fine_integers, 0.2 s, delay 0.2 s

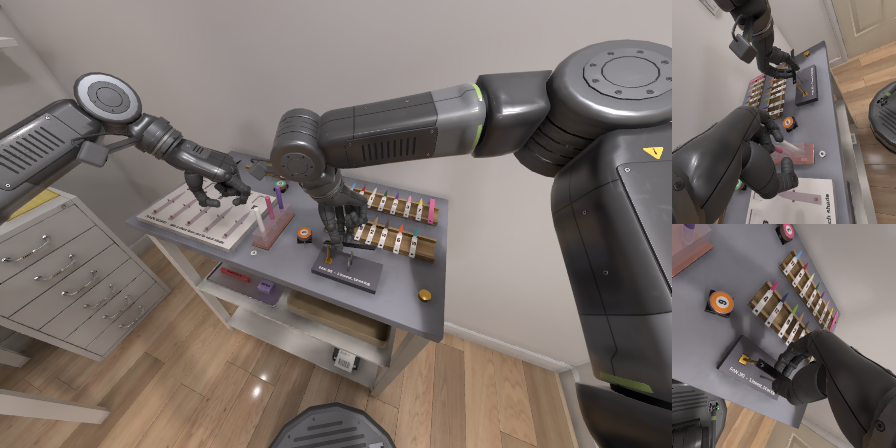R 434 -70 99, -40 -10 -91, 79 -54 -29, 10, tips 15 34 125, 23 60 125, 6 59 126, -10 40 63, -21 39 57. L 523 156 139, 0 -6 -100, 6 100 -6, 13, tips 17 -27 106, 18 -67 107, 7 -43 74, -9 -40 66, -21 -39 59. Base. Head -8 38. Camera 142 -11 448, 70 -11 -71, -14 -99 2
43445,-7022,9916,-25893,-14482,6266,1040,1506,3414,12489,2333,5984,12535,618,5924,12572,-985,4036,6274,-2098,3921,5680,52329,15568,13942,-973,-31362,879,1265,1733,-2738,10623,1751,-6681,10749,658,-4327,7396,-949,-3989,6612,-2145,-3945,5914,0,0,0,-1401,6615

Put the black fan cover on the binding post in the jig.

43514,-6957,9144,-26012,-14387,6173,0,1512,3771,12404,2398,5834,12574,605,5743,12545,-995,4002,6323,-2061,3918,5678,52315,15542,13960,-976,-31362,884,1283,1723,-2763,10627,1675,-6632,10741,657,-4327,7407,-951,-3982,6613,-2131,-3947,5921,4,2,-1,-1390,6613
